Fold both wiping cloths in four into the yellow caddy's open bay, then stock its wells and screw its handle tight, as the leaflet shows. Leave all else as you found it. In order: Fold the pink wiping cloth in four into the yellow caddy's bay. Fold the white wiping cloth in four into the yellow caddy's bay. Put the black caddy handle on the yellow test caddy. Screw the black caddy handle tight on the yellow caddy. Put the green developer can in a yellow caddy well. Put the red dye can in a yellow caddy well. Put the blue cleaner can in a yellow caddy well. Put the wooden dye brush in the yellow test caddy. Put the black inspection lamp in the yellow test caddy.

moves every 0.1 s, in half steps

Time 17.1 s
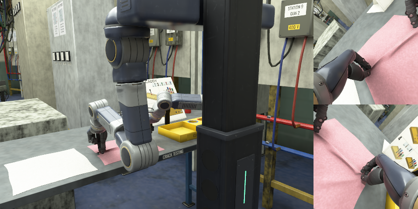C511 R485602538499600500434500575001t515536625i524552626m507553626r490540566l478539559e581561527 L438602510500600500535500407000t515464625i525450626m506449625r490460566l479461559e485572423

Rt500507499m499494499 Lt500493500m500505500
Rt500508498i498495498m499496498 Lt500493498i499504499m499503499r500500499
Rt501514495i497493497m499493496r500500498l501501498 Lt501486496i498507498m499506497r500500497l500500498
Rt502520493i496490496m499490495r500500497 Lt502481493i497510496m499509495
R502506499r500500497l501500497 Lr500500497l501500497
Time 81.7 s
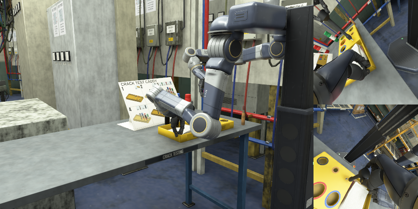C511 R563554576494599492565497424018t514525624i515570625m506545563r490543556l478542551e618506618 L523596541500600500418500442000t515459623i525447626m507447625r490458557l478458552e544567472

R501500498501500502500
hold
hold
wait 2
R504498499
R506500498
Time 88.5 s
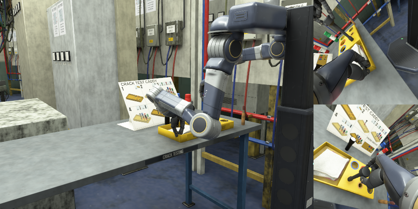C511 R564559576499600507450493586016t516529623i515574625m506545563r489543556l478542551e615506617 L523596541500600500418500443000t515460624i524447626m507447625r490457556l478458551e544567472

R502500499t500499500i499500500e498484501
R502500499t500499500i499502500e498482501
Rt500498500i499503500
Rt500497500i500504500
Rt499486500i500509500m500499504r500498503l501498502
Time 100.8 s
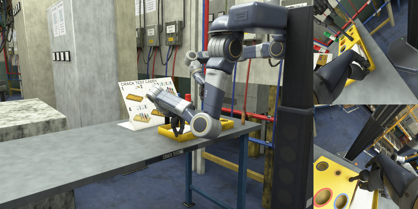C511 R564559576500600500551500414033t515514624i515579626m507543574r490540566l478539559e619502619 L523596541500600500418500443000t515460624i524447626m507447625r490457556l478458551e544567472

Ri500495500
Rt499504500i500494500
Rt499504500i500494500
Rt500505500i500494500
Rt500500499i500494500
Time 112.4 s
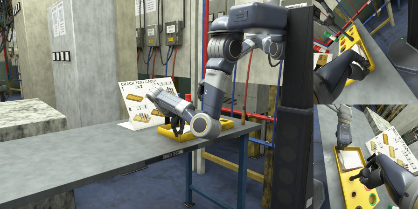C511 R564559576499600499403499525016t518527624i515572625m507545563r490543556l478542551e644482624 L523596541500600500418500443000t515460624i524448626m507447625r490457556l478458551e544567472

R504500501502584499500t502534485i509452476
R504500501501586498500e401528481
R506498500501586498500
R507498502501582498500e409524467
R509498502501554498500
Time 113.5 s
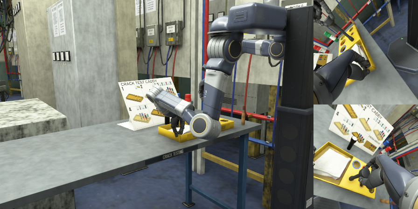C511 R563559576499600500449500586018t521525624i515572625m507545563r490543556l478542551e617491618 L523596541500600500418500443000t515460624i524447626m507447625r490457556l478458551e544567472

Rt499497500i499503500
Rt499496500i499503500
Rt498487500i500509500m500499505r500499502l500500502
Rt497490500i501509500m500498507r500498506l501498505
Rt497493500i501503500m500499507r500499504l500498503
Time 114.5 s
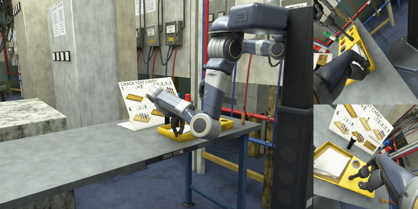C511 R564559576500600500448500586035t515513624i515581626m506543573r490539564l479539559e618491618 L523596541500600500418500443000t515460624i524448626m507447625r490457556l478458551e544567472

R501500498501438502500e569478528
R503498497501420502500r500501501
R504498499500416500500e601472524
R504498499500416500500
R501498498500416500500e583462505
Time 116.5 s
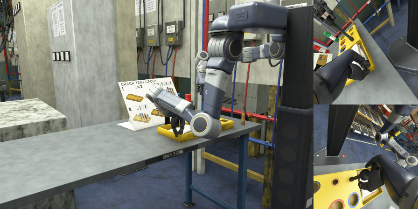C511 R564559576500600500493500400034t515513624i515581626m506543574r490540566l479539559e633504624 L523596541500600499418500443000t515460624i524448626m507447625r490457556l478458551e544567472

R501500498502416499500e420480478
R500500500502424499500e428478475
R500498500500456500500
R502500499500486500500
hold
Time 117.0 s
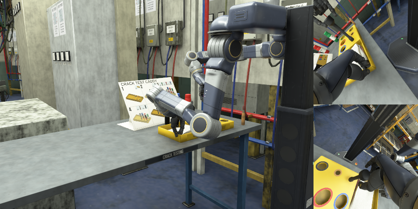C511 R564559576499600500550500414034t515513624i515581626m506543574r490540566l479539559e620501619 L523596541500600500418500443000t515460624i524448626m507447625r490457556l478458551e544567472

hold
R501498498t500505500i500495500
hold
Ri500495500
Rt500504500i500494500
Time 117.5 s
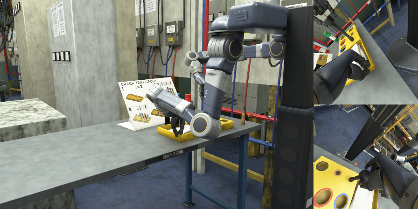C511 R564559576500600500550500414028t516517624i515577626m506543574r490540566l479539559e620501619 L523596541500600500418500443000t515460624i524448626m507447625r490457556l478458551e544567472

Ri500494500
Rt500504500i500494500
R501500498t500499500i500494500
Ri500494500
R501500498i500494500
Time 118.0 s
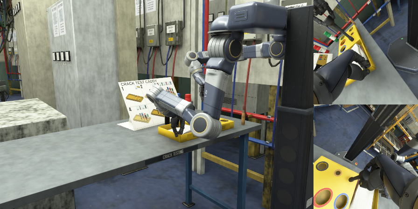C511 R564559576500600500550500414023t515517624i515568626m506543574r490540566l479539559e619501619 L523596541500600500418500443000t515460624i524448626m507447625r490457556l478458551e544567472

Rt500512499i501489497m500501499
Rt501525494i503477491m500500497r500500497l500500497
Rt502534490i505469486m500500497
Rm500500497r500500497
Rt503536487i506466483m500500497r500500497l501501498
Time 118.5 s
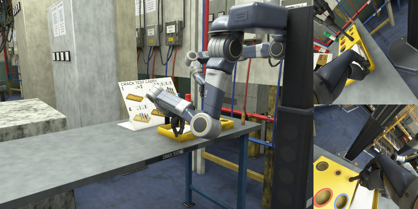C511 R564559576500600500550500414019t515521624i517565625m506544570r490540562l479539557e620501619 L523596541500600500418500443000t515460624i524448626m507447625r490457556l478458551e544567472

Rt503532490i505469486m500500497l501501498
Rt502524494i503477491m500500497r500500497l501501498
R499500498500508500500t501521494i503479492m500500497r500500497l500500498
R499500498500538500500t502526492i504475490m500500497l500500498e529500512
R501500498500568500500t501519495i502480493m500500497r500501497l500500498
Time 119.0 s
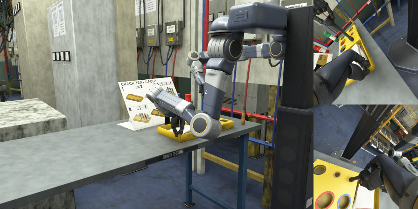C511 R564560576500600500533500406019t516521624i515566625m506544565r491540558l479540553e622501620 L523596541500600500418500443000t515460624i524448626m507447625r490457556l478458551e544567472

R502500499501582502500t501524494i504476492m500500497l500501498e578504525
R500500500500584500500t502528492i505472489m500501498r499501499
R501500502500584500500t504532490i506468486r499502499e580494516
R501500502500586500500t505536487i506464482l500501499e581482514
R502500501501586502500t506539485i506460479m500501500
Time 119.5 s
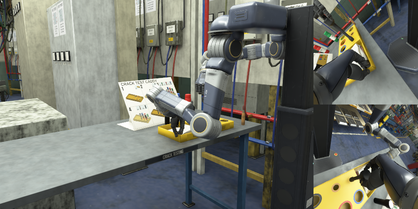C511 R564560576500600500457500410018t514522624i516566625m506545563r490542556l478542551e642500625 L523596541500600500418500442000t515460624i524448626m507447625r490457556l478458551e544567472

R503500503501584502500t507540483i508459477e557456502
R503500503500580500500r500501500
R504500505500578500500t507539484e518400490
R506500505500568500500
R505500503502556499500e484410480
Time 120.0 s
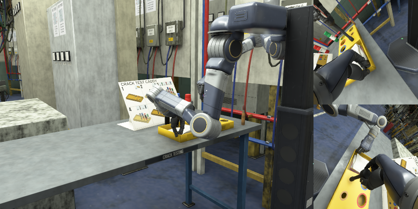C511 R564560576500600500410500457017t515526623i515570625m506545563r490543556l478542551e650480624 L523596541500600500418500443000t515460624i524447626m507447625r490457556l478458551e544567472

R505500503502552499500t505535485i508455477e486454487
R507500502500552500500
R507500502500556500500
R507500502502560499500
R507500502502570499500
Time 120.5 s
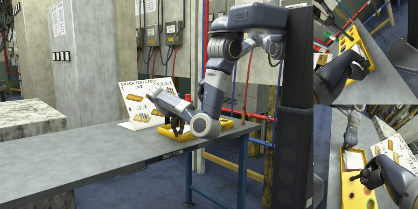C511 R564560576499600499400499507017t516527623i516571625m506545563r490543556l478542551e646480624 L523596541500600500418500443000t515460624i524447626m507447625r490457556l478458551e544567472

R507498504501580498500e443542504
R507498504501584498500
R507500502502586499500e403526483
R509498502502586499500 L499500496
R509498502501584498500t502533486i508453476e408522471
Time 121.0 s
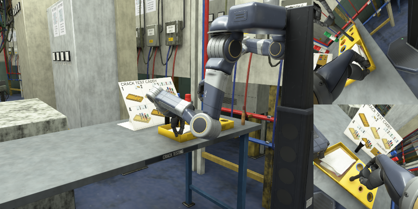C511 R563560576498600499434499575017t519526623i516571625m506545563r490543556l478542551e625490621 L523596541501600500418500443000t515460624i524447626m507447625r490457556l478458551e544567472

R511498501501560498500
R511498501501528498500 Lt506466481
hold
hold
Rt498530489i508457480
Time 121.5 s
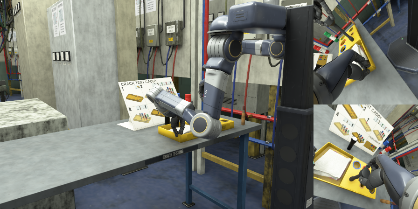C511 R563560576498600500449499586017t520526623i515570625m506545563r490543556l478542551e617493618 L524596541501600500418500443000t515460624i524447626m507447625r490457556l478458551e544567472

Rt498515496i503479494
Rt499500500i500501500
Rt500499500i500503500
Rt500498500i500503500
Rt500496500i500502500
Rt498489500i500507500m500499504r500499502l500499501
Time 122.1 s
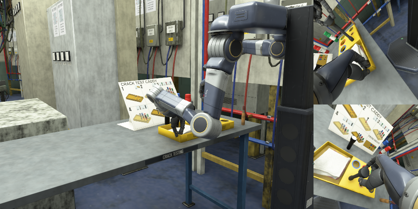C511 R564560576499600500450500586022t521524624i515575625m506545563r490543556l478542551e617492618 L524596541500600500418500443000t515460624i524448626m507447625r490457556l478458551e544567472

Rt496490501i500509500m500498507r500500504l501498505
Ri500504500m500498508r500499504l500498504
Rt497498500m500500506r500497504l501498504
Rt498500500i500498500m500500504r500498504l501498503
Rr500499505l501499503
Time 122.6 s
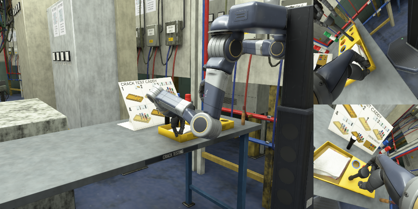C511 R564560576499600500450500586034t516513624i515581626m506543573r490540562l479539556e617492618 L524596541500600500418500443000t515460624i524448626m507447625r490457556l478458551e544567472

hold
R501500498500474500500l500500501
R501500498500440500500r500500501l500500501e563478523
R504498499502422499500
R504498499500418500500l500501501e599472525
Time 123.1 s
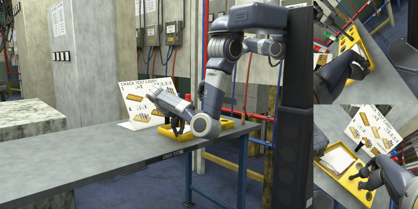C511 R564560576500600500422500563034t515513624i515581626m506543574r490540566l479538559e628489622 L524596541500600500418500443000t515460624i524448626m507447625r490457556l478458551e544567472

R501498498500416500500
R501498498500416500500e588464507
R501500498500424500500
R502498499498436501500e541452492
R501498498498444501500e516440485
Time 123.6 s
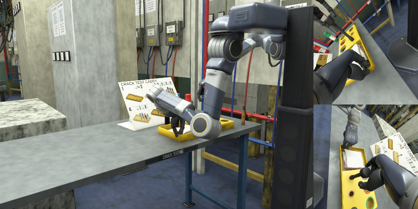C511 R565560576501600501400501496034t515513624i515581626m506543574r490540566l479539560e647479624 L524596541500600499418500443000t515460624i524448626m507447625r490457556l478458551e544567472

R500498500499448502500
R498498499499452502500e513498500
R498498501501456502500e526558517
R500500500500452500500e528600523
R501500498500440500500e523624520
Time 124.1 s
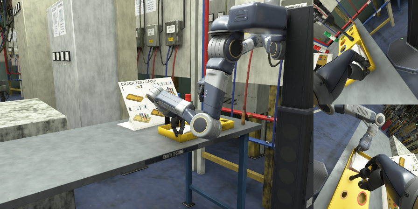C511 R564560577500600500412500453034t515513624i515581626m506543574r490540566l479539560e652483625 L524596541500600500418500443000t515460624i524448626m507447625r490457556l478458551e544567472

R501498496500428500500
R501498498502422499500m500500501
R499500498502418499500
R499500496500416500500e434530495
R499500496500416500500
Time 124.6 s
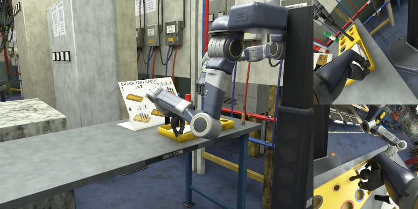C511 R565560577500600500458500409034t515513624i515581626m506543574r490540566l479539560e643503625 L524596541500600499418500443000t515460624i524448626m507447625r490457556l478458551e544567472

R499498498502416501500
R501500498502416499500e420500482
R501500498502416499500e418486478
R502500499502420499500e422474475
R501500498502446499500
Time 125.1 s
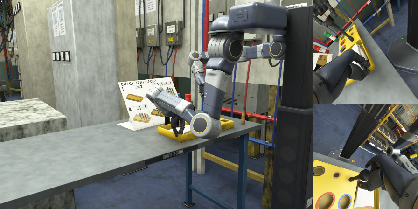C511 R565560576499600500542500409034t515513624i515581626m506543574r490540566l479539560e622502620 L524596541500600500418500443000t515460624i524448626m507447625r490457556l478458551e544567472

R499498498502478499500
hold
R502500499500500500500
R502500499
Rt500502500i500498500
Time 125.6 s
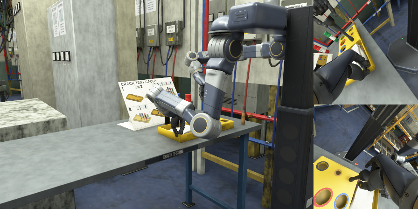C511 R564560576500600500550500414034t515513624i515581626m506543574r490540566l479539560e619501619 L524596541500600500418500443000t515460624i524448626m507447625r490457556l478458551e544567472

Rt500505500i500495500
Ri500495500
Rt500504500i500495500
Rt500504500i500494500
Rt500504500i500494500
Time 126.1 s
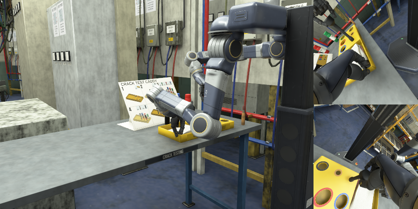C511 R564560576500600500550500414026t516518624i515574626m506543574r490540566l479539560e619501619 L524596541500600500418500443000t515460624i524448626m507447625r490457556l478458551e544567472

Rt500504500i500494500
Rt500499500i500494500
Ri500494500
Rt500514498i501488497m500500499r500500499l500500499
Rt501527493i503478492m500500497r500500497l501500497
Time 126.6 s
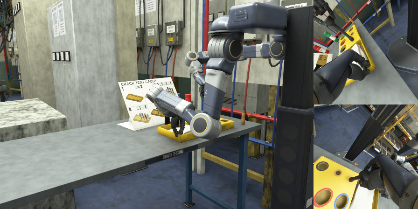C511 R565560576500600500550500414021t516520625i515567626m506543574r490540566l479539559e619501619 L524596541500600500418500443000t515460624i524448626m507447625r490457556l478458551e544567472

Rt502529492i504476491
Rt502530491i504474490m500500497r500500497l501501497
Ri504473490m500500497r500500497
Rt502530490i505472489m500500497r500500497l500500498
Rt502531490i505471489m500500497r500500497l500500498
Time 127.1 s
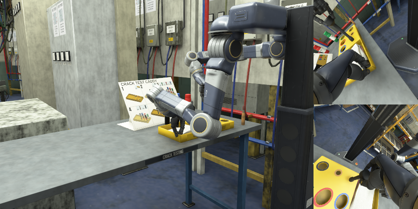C511 R565560577500600500550500414018t515522624i515567625m506543569r490540561l479540555e619501619 L524596541500600500418500443000t515460624i524448626m507447625r490457556l478458551e544567472

R501500498500502500500t503532489i506471488m500500497l500500498
R501500498500526500500t503534488i503468486m500500497r500501497l500501498
R501500498500558500500t507538485i503465483m500500497l500501498e552504520
R501500498500574500500t506541484i508463482m500500497
R502500499500578500500t506543482i507461480m500501498r499501499l500501499e575500522
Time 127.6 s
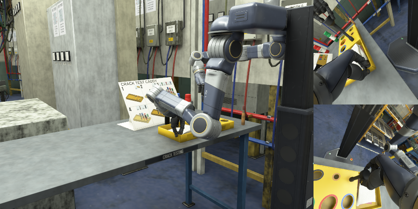C511 R564560576500600500517500402018t514522624i515567625m506543564r490541557l479541552e628502623 L523596541500600500418500443000t515460624i524448626m507447625r490457556l478458551e544567472

R502500499501578502500t506544480i508459478l500501499
R502500501501578502500t507544480m500501499r500501499e575492513
R502500501498580501500m500501499r500501499
R502500501500580500500t507542481i508457477r500502499e562470507
R502500501500578500500
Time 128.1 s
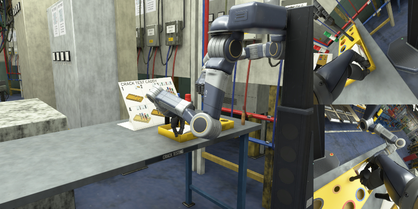C511 R564560576500600500453500412017t514525624i515569626m506545563r490542556l478542551e647498626 L523596541500600500418500443000t515460624i524448626m507447625r490457556l478458551e544567472

R502500501500578500500e532432497
R502500501500570500500
R503500503502558501500t507539482i509454476e491404484
R503500503502550499500
R505500503502548499500e486454487
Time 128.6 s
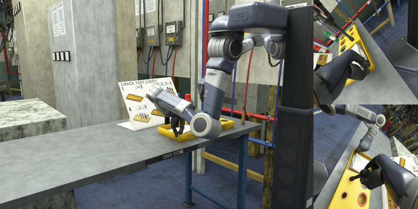C511 R564560576499600500408499460017t516527623i514571625m506545562r490543556l478542551e649477623 L523596541500600500418500443000t515460624i524448626m507447625r490457556l478458551e544567472

R506500500502550499500t504538483e501518504
R507500502502552499500e506560515
R505500503501558498500
R505500503501570498500t504536484
R504498505502578499500 Lt504466481
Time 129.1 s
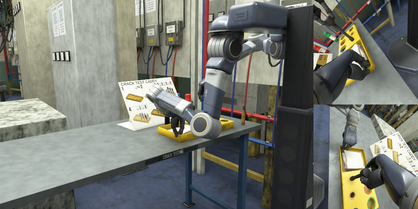C511 R564560576500600499400500504016t516528623i514573625m506545562r490543556l478542551e646488625 L523596541500600500418500443000t515460624i524448626m507447625r490457556l478458551e544567472

R504498505502582499500i509452477e423534494
R506498507501582498500
R507498508503582497500e404520478
R509500508503582497500e401506469
R509500508503584497500t513536484e409510467
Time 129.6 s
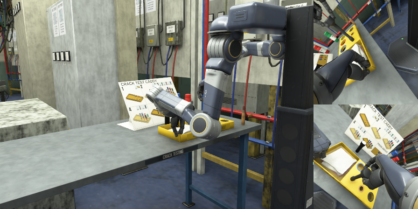C511 R563560575498600498433500574014t505529622i519571625m506545562r490543556l478542551e624495621 L523596541501600500418500443000t515460623i524447626m507447625r490457556l478458551e544567472

R511498509503584495500t518536484e418498462
R515500510502584493500t523537484e425464459
R517498509503568495500t518537484i502458479e446456466
R521498506503538495500e473478479
hold
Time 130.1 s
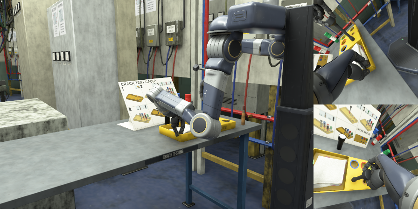C511 R562560575497600499482500598009t493529620i521561624m506545562r490543556l478542551e608490612 L524596542501600500418501443000t515459623i524447626m507447625r490457556l478458551e544567473

hold
hold
Rt524534488i501469482m500500501r500499501l500500501 Lt502482493i497512495m498512494
R518498505t518516498i498486494m500499505r500498503e502488499 Lt499500500i500501500m500501500
Rt519494504i496511501m500499506r500499505l501499504e502484499 Lt500502500i500499500m501499500
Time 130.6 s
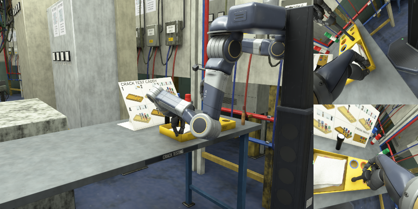C511 R562560576497600500484500599011t492527620i521560624m506544566r490542558l478542552e607489612 L524596541501600500418501443001t514459623i525444627m506443627r490457556l478458551e544567473

Rt518485504i496523502m500498508r500499505l501498505 L494500493499498502500t500503500i499499499m501499499
Rt518484503i495524501m500499507 Lt500505500i499499499m500500498
R507498502t513487501i495517499m500500505r500500502 Lt500508500i499493499m500496498r500501502l500500501
Rt507496500i498504499r500500502l500500502 Lt500508501i499493498m500494498r501504504l501503503
Rt502500500i500498500r500500502 Lr500501505l501501504
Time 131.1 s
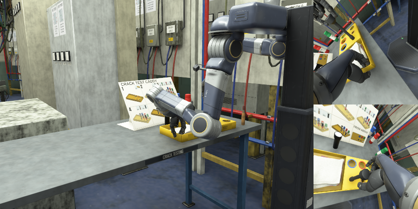C511 R564560576499600500486500599040t517510624i514585625m506543574r490541563l478540557e608488612 L523596541500600500418500442018t514468624i524435625m507435625r490460559l478460553e544567472

Ri501496500r500500502l500500502 L502500499t501503501i500499500m499498500r500501503l501501506
Li500501500m499501500r500499504
Ri500499500r500499501 Ll501501504
Rr500499501l500499501e499488498 Li500501500m500501500r500500503l500500502
L502486499l500500501
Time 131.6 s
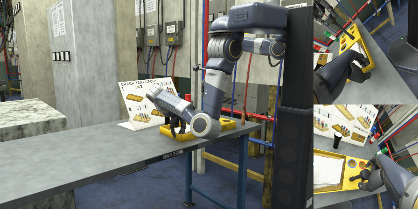C511 R564560576499600500486500599037t515511624i515582625m506543574r490540565l478539559e607487612 L523596541500600500418500442020t515470625i524435625m506436625r490459564l478461559e544567472

R502498499 L502464499r500500502e472488491
R504486499l501500500e501478498 L502446499r500500502e456480484
R504466499e506452492 L504442499r500501501e448474480
R504452499e510446493 L504456499e458478485
R502448499e513458496 L504478499
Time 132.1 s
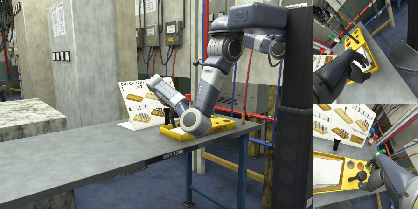C511 R564552576499600500486500599037t515511624i515582625m506543574r490540566l479539560e608479610 L523584541500600499418499442020t515470625i524436625m506436625r490460566l478461559e534562469

R502460499
hold
R504496501
hold
hold
Ri500501501m500500501
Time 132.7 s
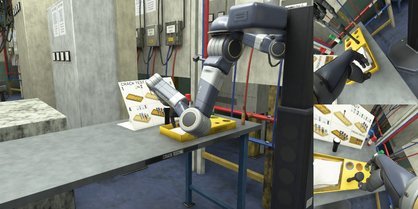C511 R564548576500600500486500599037t515511624i515583625m506543574r490540566l479539560e610475610 L523584541500600500418500442020t515470625i524436625m506436625r490460566l478461559e534562469

Rt500495501i502507501m499501511
Rt500486501i505512501m498515535
Rt500481499i506518499m499537546
Rt500483498i506513499m501557535
Ri504510498m502545514
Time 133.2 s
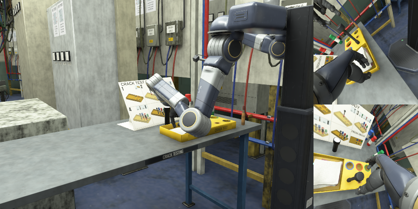C511 R564549576500600500486500599092t515490624i522603625m506590626r490540566l479539560e610475610 L523584541500600500418500442020t515470625i524436625m506436625r490460566l478461559e534562469

Ri502504499m501526501
hold
Rm500504500
R506502515t500508501i500492501m500490500 L493488492500492500500t500509500i500492500m500492500e492492488
R514504540500498500500t500512501i500488501m500488500 L477466480500478500500t500517500i500484500m500483500e482478466
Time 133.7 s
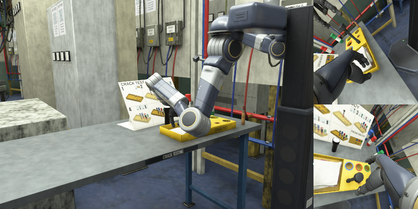C511 R565549579500600500486500599092t515493624i523600626m506599625r490540566l479539560e611475611 L522582540500600500421500439030t515475625i524431626m506431625r490460566l478461559e533562467

R522508568500496500500t500514501i500487500m500488500 L461446468501464502500t500516500i500484500m500484500e475466449
R531512589500494500500t500513500i500489500m500488500 L453432460500456500500e482468453
R535514598500494500500i500494500m500492500 L447424455500450500500e489476464
R536514600501494502500t500512500i500494500m500494499r500500499l500500499 L445422454500448500500e491478471
R534514601501494502500t500503500i500498500m500497500r500500501l500500501 L443422454500448500500e486474473
